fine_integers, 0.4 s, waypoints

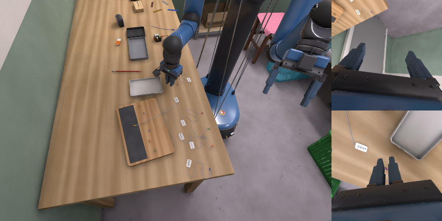R 449 -163 68, -3 -3 -100, -13 -99 4, 14. L 533 257 323, 66 5 -75, 0 100 6, 94. Camera 976 100 739, -47 -25 -85, -48 88 0
44890,-16269,6777,30989,-2068,-360,1356,53342,25712,32284,265,24199,725,9400

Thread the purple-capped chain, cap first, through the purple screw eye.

38127,-15050,3524,31335,445,-2049,1356,53329,25702,32298,262,24193,724,9400
